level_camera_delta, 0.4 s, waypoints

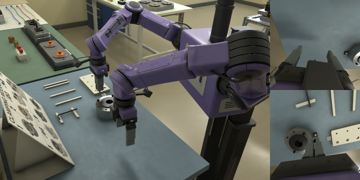R -150 582 945, 0 100 1, -49 -1 87, 8. L -22 563 623, 0 100 0, -38 0 93, 88. Base. Camera 680, 1 53 85, 100 -2 0

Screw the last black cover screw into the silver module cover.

R533498407499409499492 L500500500500500500500 B500500500
